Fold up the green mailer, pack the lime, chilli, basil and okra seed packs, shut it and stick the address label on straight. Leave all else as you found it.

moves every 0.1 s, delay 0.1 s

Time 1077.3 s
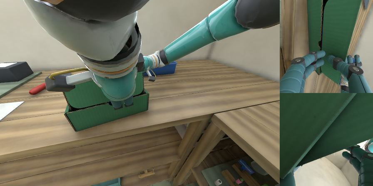C534 R481538333416515448526427436076t500453646i512546647m488546647e560489307 L488534301483574565469434568006t500511645i512489646m488487646e430457265 E479534

R500501497508499502500 L500506503497493507500
R501502496509499502500t500505499 L500507501498495505500t500508503
R501503496510498503500 L500509501
R501503496511498503500 L499509500500499501500
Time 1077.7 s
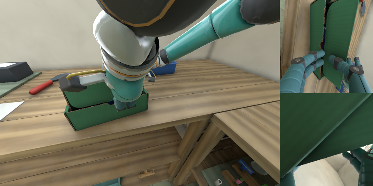C534 R481538333416519449529436428078t500452646i512546647m488547647e562487308 L488536301473575561469434568008t500514646i512488647m488487646e436459266 E479534

R501503496511499503500e507491503 L499508500
R501502497507499502500e504493502 L499505501
R501502498503499500500t500505500
L499501502t500506501
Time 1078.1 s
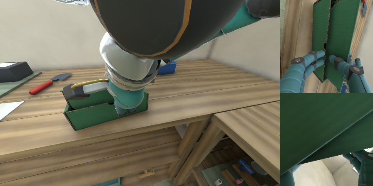C534 R482539332416522451532446422077t500453645i512547647m488547647e564485309 L488539301472575561469433568009t500514646i512488647m488487646e438461267 E479534

hold
Rt500503501i500501500 L499500502500500500500t500505501
R501504498505499501500 L501498498497500499500
R501505497511499503500t500502501i500502500m500501500 L503496493493500497500
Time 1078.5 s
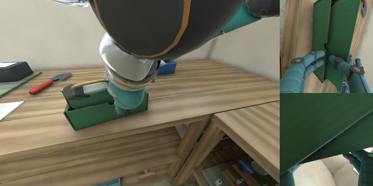C534 R482539332416522451532447422077t500453645i512547647m488547647e564484309 L488539301473575560469434568009t500514645i512488647m488487646e438461267 E479534

R501506496515499504500 L505495491491500495500
R501507497516499503500t500501500 L504495490490500495500
R501507498516499503500t500499500m500501500 L496493489490496493500t500499500
R501506498516499503500i500499500 L487490488489492491500t500496499
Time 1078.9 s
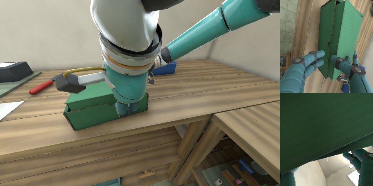C534 R482541331415528454535466413077t500454646i512549647m488547647e568483309 L490537296478584550464446576013t500519647i512488647m488487646e434459266 E479534

R501506498514500504500 L481489489489489490500t500495499
R501506499512500504500t500498499i500498500 L481489489489489490500
R501504500508500503500 L481488489489489490500
R501504500 L481489490490490491500
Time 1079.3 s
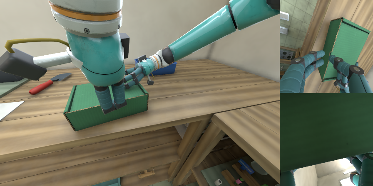C534 R482543330414531459537483409079t500453646i512549646m488548647e572482309 L483533292484592535448462577009t500514646i512488647m488487646e422458262 E479534

Rt500499500i500497501 L488493494493494494500
Ri500496501
hold
L500500501
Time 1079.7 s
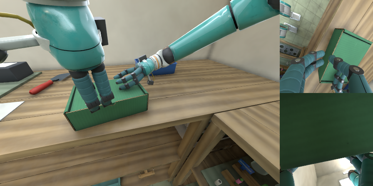C534 R482543331414530459538485409081t500451645i512550647m488548647e573482309 L478530289490597524438475574009t500514646i512488647m488487646e413457258 E479534

Ri500495500
hold
Ri500495500 L499500501
hold
Ri500494500
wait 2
R501505501499501499500t500498500i500497501m500503500 L490513496506495500500
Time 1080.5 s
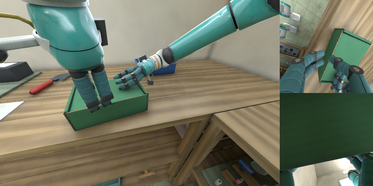C534 R482543330414530459538484409080t500451645i512549646m488548647e573482309 L478530289489597524438475574009t500514646i512488647m488487646e413457258 E479534

R501504502496502497500 L481527492512491500500
R501503502494503497500t500498500m500502500 L478533493514490500500
R501502503494503497500i500498501 L480532498514491500500
R501500503493503497500 L484530503514491500500
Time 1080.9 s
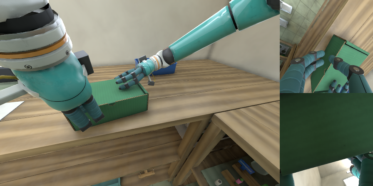C534 R482543331414530459535477409083t500450645i512549647m488550647e573482309 L472539287486592535431465564009t500514646i512488647m488487646e409463255 E479534

R500499502493503497500 L488525508513491500500
R501499500496504498500i500501500 L491515509508495500500e500511499
R503500499499506500500i500502499 L491506509503498501500
R504499498500510500500i500503499e519492498 L489501509
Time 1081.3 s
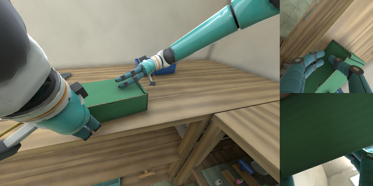C534 R483543331413531462528468409083t500449645i512548648m488550647e573481309 L465549290481585549425455548008t500513646i512488647m488487646e407472254 E479534

R505501497500513500500e524492496 L488500509500500500500
R505500496500515500500e528495494 L486500510t500501500
R505502495499515500500e529500493 L486501511
R505501495499515500500 L486501512
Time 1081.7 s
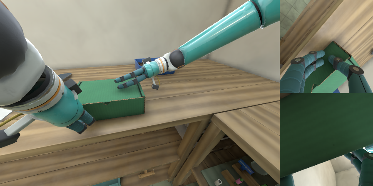C534 R484543330407530480510468406084t500449645i512550647m488550647e583479307 L460549294481585549425455548008t500513646i512488647m488487646e404470252 E479534

R504501495500515500500 L487501512
R503499496500514500500 L488499512
R503500496500513500500 L490500511
R502501497500508500500 L494500507
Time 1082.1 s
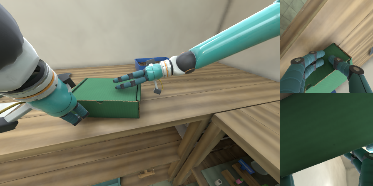C534 R486543329405530501489468406085t500449645i512550647m488550647e595481303 L454549300481585550425455548008t500513646i512488647m488487646e401469250 E479534

hold
R500500500
L500501500
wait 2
L501501499
